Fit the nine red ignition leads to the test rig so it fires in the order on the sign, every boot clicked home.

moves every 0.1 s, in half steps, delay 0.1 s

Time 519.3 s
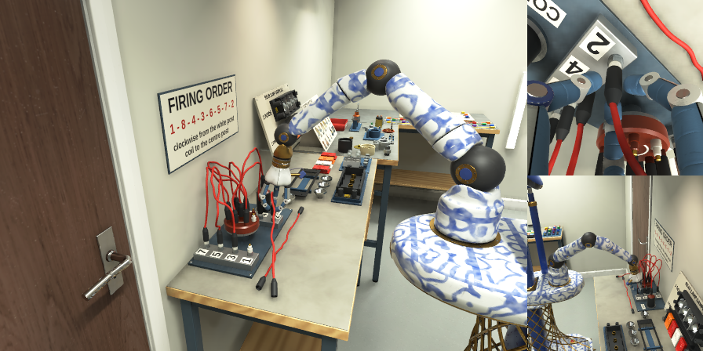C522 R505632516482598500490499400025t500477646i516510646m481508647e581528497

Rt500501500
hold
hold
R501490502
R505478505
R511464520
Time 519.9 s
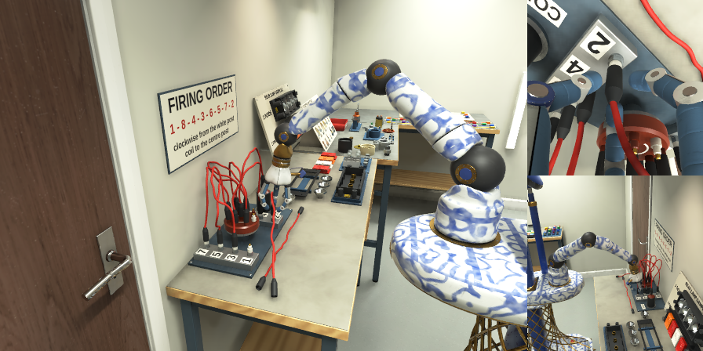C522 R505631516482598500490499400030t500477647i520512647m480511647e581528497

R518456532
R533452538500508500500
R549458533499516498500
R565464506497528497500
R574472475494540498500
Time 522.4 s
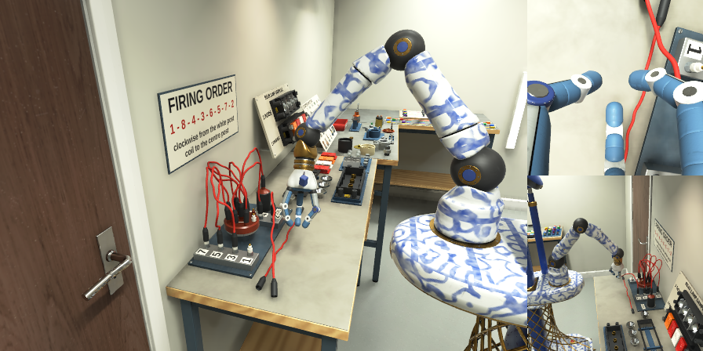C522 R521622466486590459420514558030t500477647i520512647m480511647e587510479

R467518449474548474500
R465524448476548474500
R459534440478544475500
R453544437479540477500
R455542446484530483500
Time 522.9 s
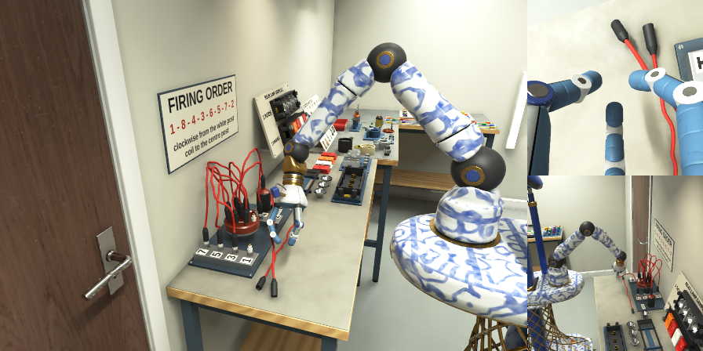C522 R511628452486583446456544578030t500477647i520512647m480511647e576517479

R467532462489520488500
R483518479493512494500
hold
hold
hold
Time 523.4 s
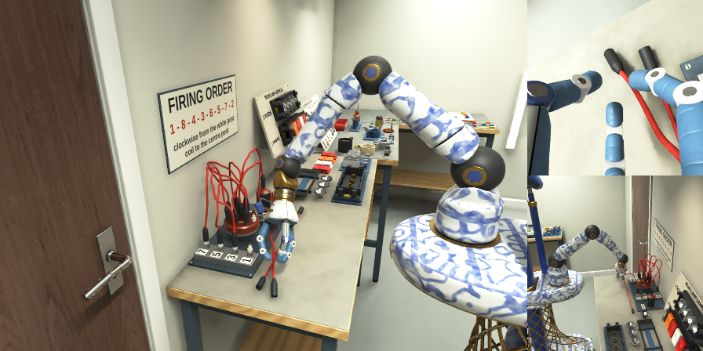C522 R505634444484580442471553580030t500477647i520512647m480511647e568524479

R499508496501502498500
R498518487502504492500
R494532476504508487500
R492542469502510484500
R492544469502510484500
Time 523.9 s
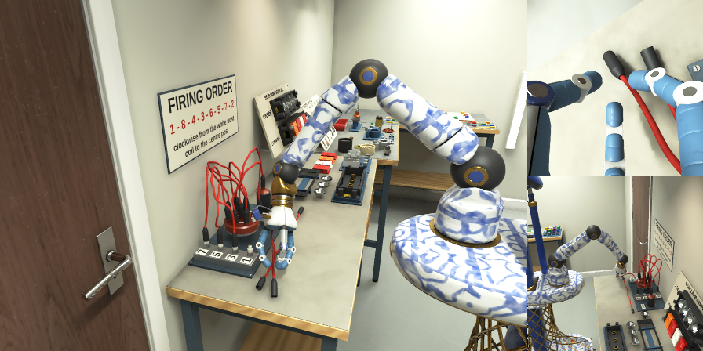C522 R504639441487581443477553582030t500477647i520512647m480511647e565526476

R493538473503508488500
R495530480
R498522485501502498500
R499514489
R500508494
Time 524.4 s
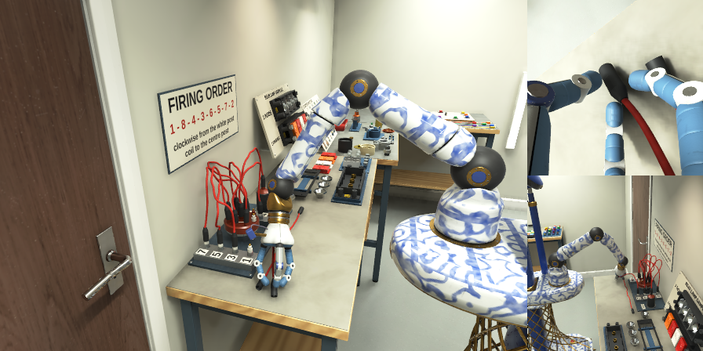C522 R503647435490583445485554583030t500477647i520512647m480511647e559532472

hold
R501500498
hold
hold
R500502500t500503500i497499500m503499500
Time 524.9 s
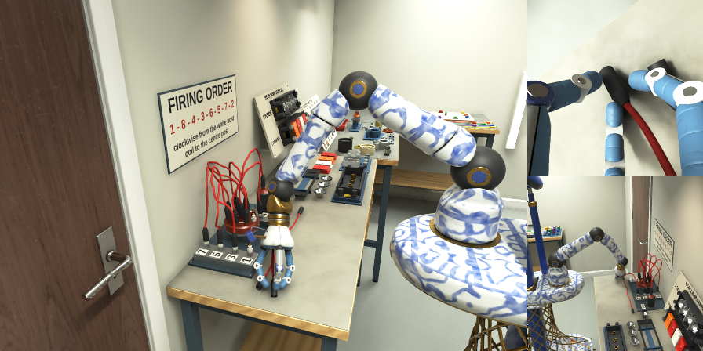C522 R503648435490583445485554583030t500477647i520512647m480511647e558533472

Rt500505500i495497500m505498500
R500502500t500505500m505498500
Rt500505500i495497500m505497500
Rt500505500i495497500m505497500
Rt500503500i495497500m505497500
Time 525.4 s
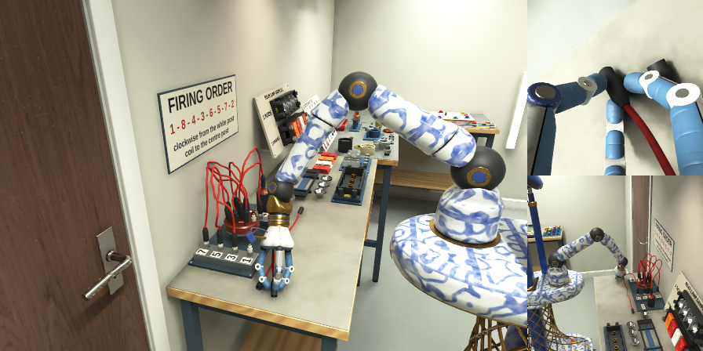C522 R503648435490583445485554583018t500483647i515509647m485508647e558533472

Rt500499500i500500499m505497500
Rt500507497i492495496m508496496
Rt500519490i477487485m521488485
Rt500529482i466481473m531482473
Rt500523487i471484479m526486480
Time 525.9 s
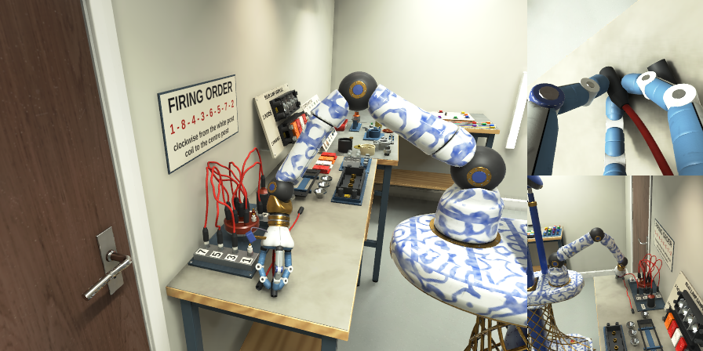C522 R503648434490583445485554583012t500485646i513507647m489506646e558533472

Rt500523486i471483478m527485479
Rt500521488i473484480m525486481
Rt500523486i471483478m527485479
R499498502t500521488i472484480m525487481
R501490504504498501500t500523486i471483478m527486479
R501478511507494506500t500522487i472484479m526486480
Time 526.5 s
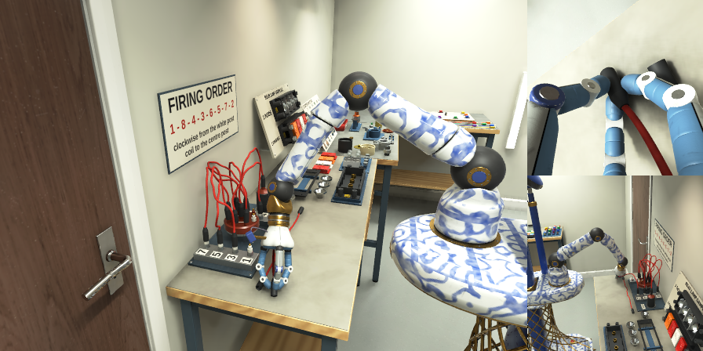C522 R503648435490583445485554583011t500486646i513507646m489506646e558533472

R503462518510488509500t500521488i472484480m525486481
R503450528513484512500
R506446539517480515500
R511448549520476518500
R514454554522474517500
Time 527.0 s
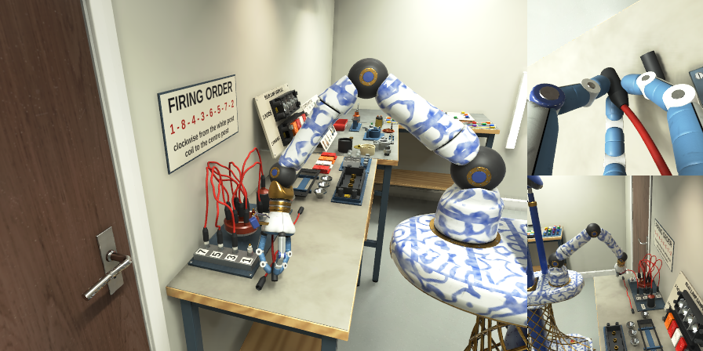C522 R504639441488587452472543585011t500486646i513507646m489506646e564524470

R515458556524472517500t500523487i471483478m527486480
R517462559524472517500
R517464559522472517500t500522487i472483479m526486481
R515466558523472515500t500521488m525486482
R510466559523474515500
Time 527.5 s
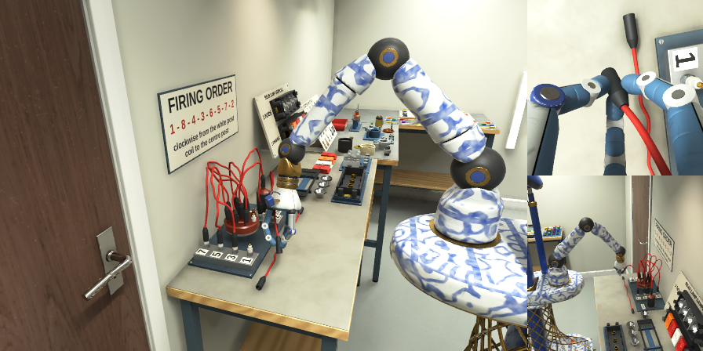C522 R508628456484593467446519582011t500486646i513507646m490506646e574513468

R506470558523472513500
R504474557526472512500
R500478558526472510500
R497480555524472509500
R496480557524472509500
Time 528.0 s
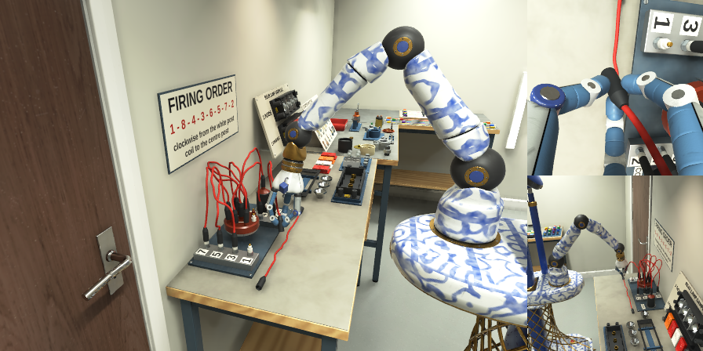C522 R509621471479596483426495567011t500486646i513507646m490506646e581508467

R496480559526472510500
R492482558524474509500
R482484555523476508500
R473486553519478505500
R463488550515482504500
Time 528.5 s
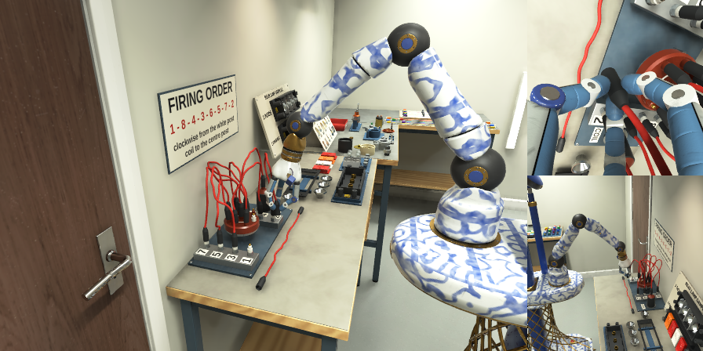C522 R507616487473596498413477544011t500486646i513507646m490506646e584506467

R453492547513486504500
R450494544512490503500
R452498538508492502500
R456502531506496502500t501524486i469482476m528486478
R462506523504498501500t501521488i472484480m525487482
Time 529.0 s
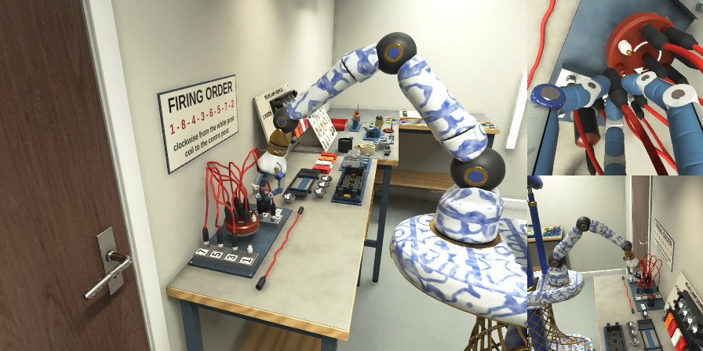C522 R495614499471596505409471530011t500487646i513507646m489505646e578512471

R469506514t501522487i471483478m527486480
R478504510t501520488i472483479m525487481
R486502506t501520488
R493502502t501520488
hold
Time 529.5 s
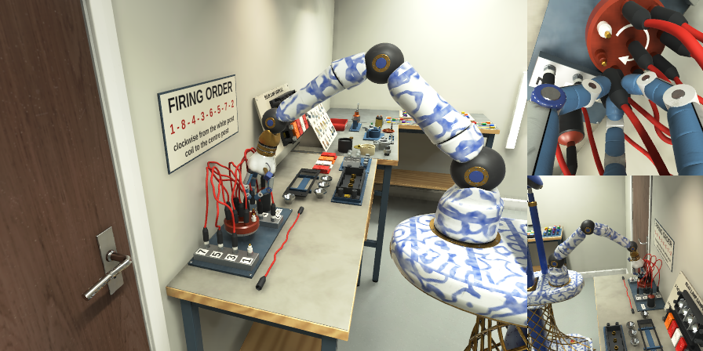C522 R488615503471595507409470529010t500487646i513507646m490506646e572517473

hold
R504508499502500501500
R507516498
R507520498
R504520499
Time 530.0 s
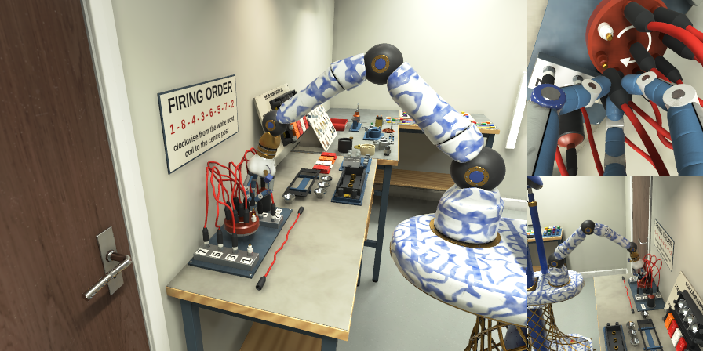C522 R488617502470595508409469529010t500487646i513507646m490506646e572517473

R502520499499500496500
R502518499498500493500
R502516499497500489500
R502512499495500488500
R502510499496500491500t501521487i470482477m527487480
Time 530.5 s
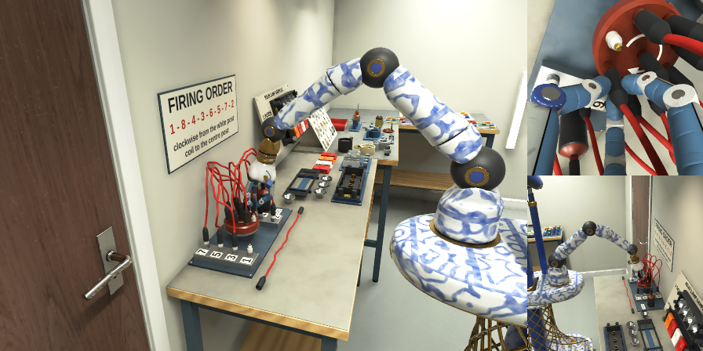C522 R489621502474596507408473529010t500487646i513508646m490506646e570520474

Rt501524485i467480473m530485476
Rt501526483i465479469m532483473
Rt501527482i463478467m533482471
R504508499t501526482
R502516499t501526482i464478468
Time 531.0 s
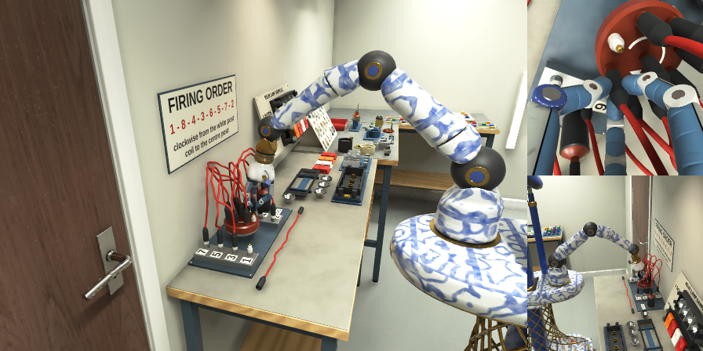C522 R489622502477597505407477529010t500488645i513508646m490506645e568521474

R502526499t501526482
R502534499t501526483
R502538499t500526482i464478468m533480469
R502538499
hold
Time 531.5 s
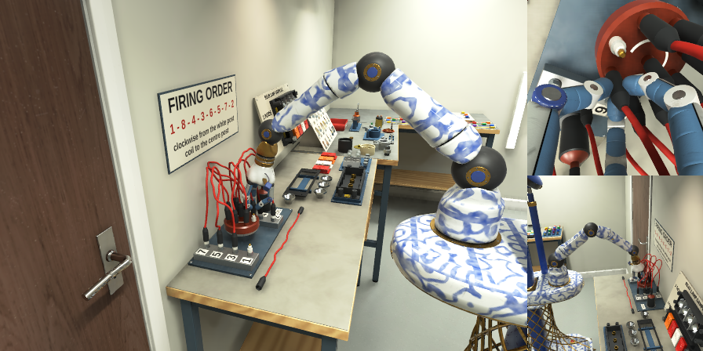C522 R489624502476597506407476529009t500490644i513509646m490507645e568522474

hold
R500518500t500523485i466479472m531480474
R500508500t500520488i470481477m527483479
R498498499t500517490i473482481m525484482
R498492499t500516491i475484483m523486484
R498492499t500515491i476485484m522487485
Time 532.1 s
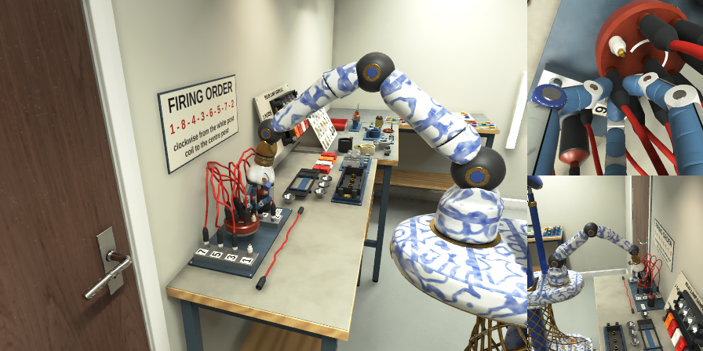C522 R489623502477597505407477529010t500489645i513509646m490507645e568522474

R500492500t500511494i483490490m515491491
Ri482490490m516492491
Rt500514493i481489489m517491490
Rt500511495i485492492m514493492
Rt500504498i494497497m505497497
Rt500499500i501500500m499500500
Ri501501500m499501500
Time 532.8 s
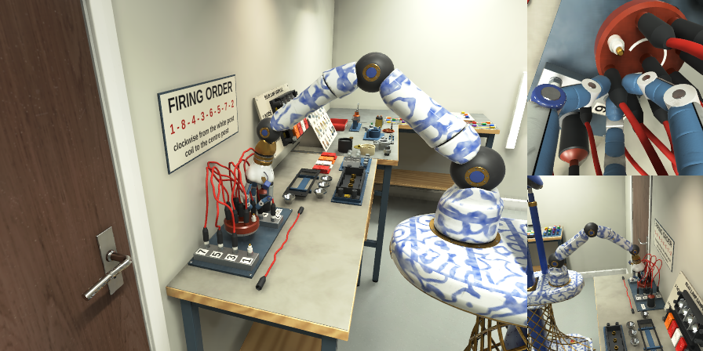C522 R489623502478597505407478529012t500486646i514508647m489506646e568522474

Rt500499499i501501499m499501499
Rt500498499i501501499m498501499
Rt500494499i505503499m494504499
Rt500493501i505503500m494504501
Ri503502500
